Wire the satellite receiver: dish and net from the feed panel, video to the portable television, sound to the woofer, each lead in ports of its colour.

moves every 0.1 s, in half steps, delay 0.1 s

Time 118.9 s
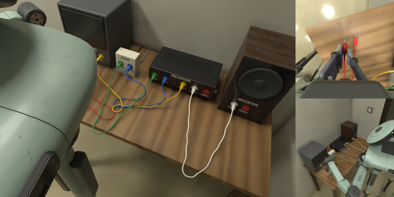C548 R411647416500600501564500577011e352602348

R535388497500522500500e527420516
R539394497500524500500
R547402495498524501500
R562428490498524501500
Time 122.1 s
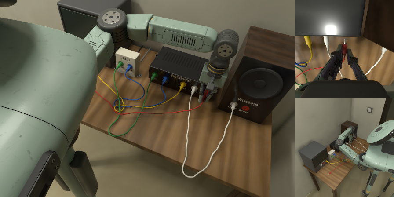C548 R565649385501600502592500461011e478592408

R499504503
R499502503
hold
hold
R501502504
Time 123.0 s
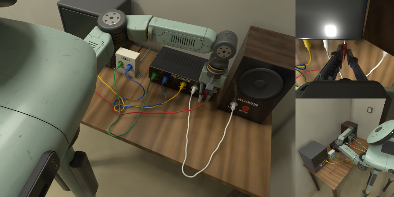C548 R566650387501600502592500461011e478593409

R506500513
R506500511
R503500509500500500500
hold
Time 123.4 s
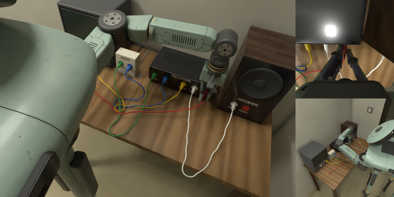C548 R566650388501600501592500461011e478593409

R503500508
hold
R501500504
hold
R503500509
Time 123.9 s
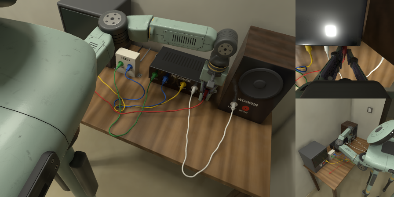C548 R567650389501600501592500461011e478594409

R505500515502500499500
R508502518504500499500
R509502520
R508502518
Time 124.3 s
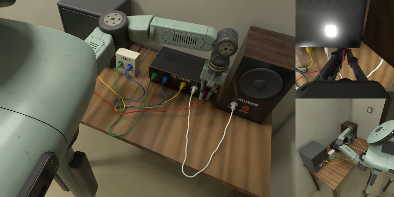C548 R567650390500600502592501460011e479594408

hold
R506502513503498497500
hold
hold
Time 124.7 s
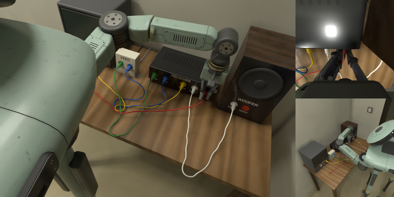C548 R567650390500600502592500461011e479594408

R502502506
R499500498
R499500496
hold
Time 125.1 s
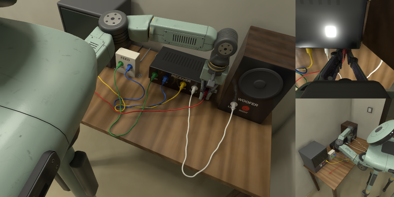C548 R567650390501600503592500461011e479594409

hold
R500500500500500500513
hold
hold
